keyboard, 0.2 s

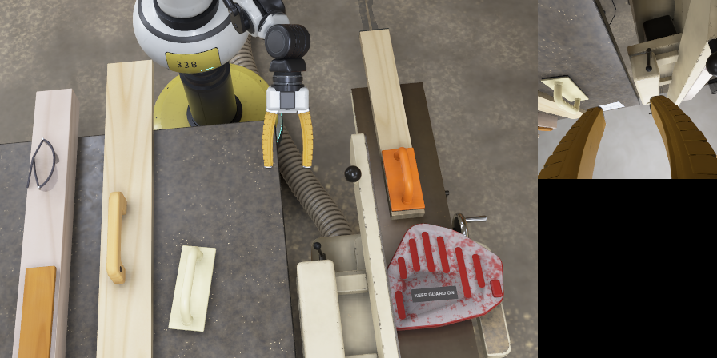R -30 1317 682, -3 61 -79, 100 2 -2, 62. Camera 2349, -5 90 44, 100 5 0

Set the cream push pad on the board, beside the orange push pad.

> a45 f5 s22 e2 l2 x1
